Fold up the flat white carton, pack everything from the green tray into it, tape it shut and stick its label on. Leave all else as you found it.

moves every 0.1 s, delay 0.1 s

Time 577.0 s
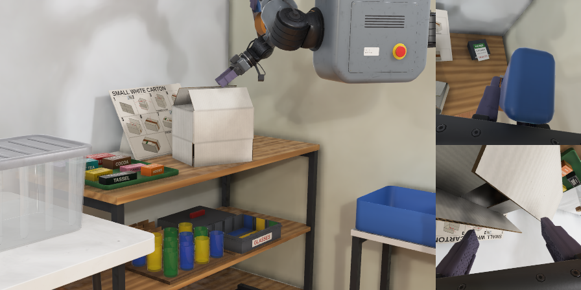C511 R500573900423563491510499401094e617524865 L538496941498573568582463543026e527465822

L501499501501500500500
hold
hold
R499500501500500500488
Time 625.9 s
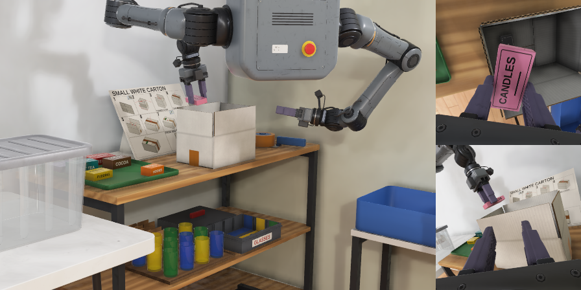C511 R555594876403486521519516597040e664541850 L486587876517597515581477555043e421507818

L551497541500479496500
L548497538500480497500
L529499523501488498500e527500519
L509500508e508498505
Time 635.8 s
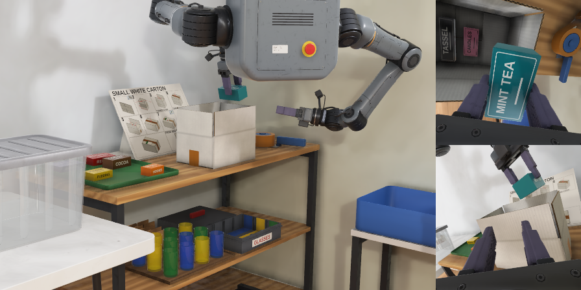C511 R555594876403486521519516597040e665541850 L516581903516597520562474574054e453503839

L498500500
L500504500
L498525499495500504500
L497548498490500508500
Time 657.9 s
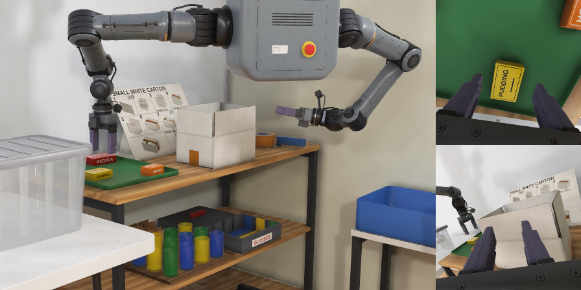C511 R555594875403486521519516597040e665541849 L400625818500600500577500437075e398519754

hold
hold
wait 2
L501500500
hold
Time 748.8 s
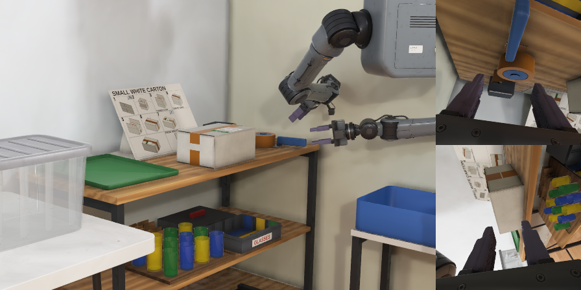C511 R590622886403518519518598497040e729601850 L585611960441574534450500413070e569573868

L510469495497499496500
L504488498
hold
hold
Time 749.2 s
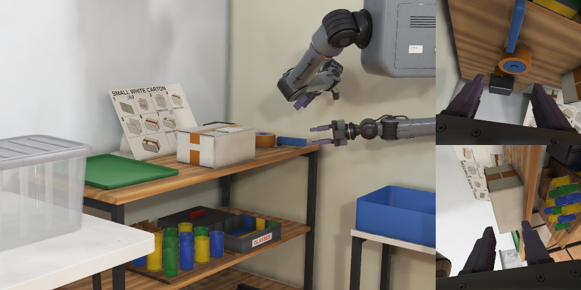C511 R590622886403518519518598497040e729601850 L587602959444576532451500413070e569571869

hold
hold
hold
hold
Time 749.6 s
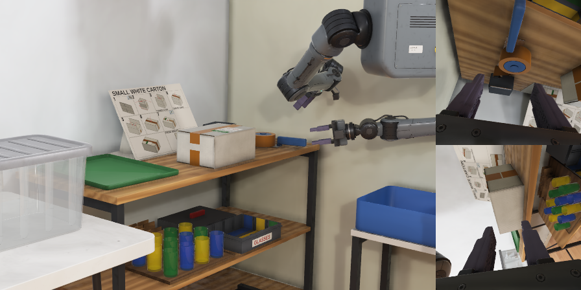C511 R590622886403518519518598497040e729601850 L587602959444576532451500413070e569571869

hold
hold
hold
hold
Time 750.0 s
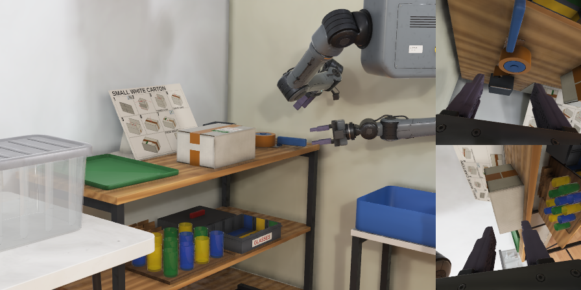C511 R590622886403518519518598497040e729601850 L587602959444576532451500413070e569571869

done
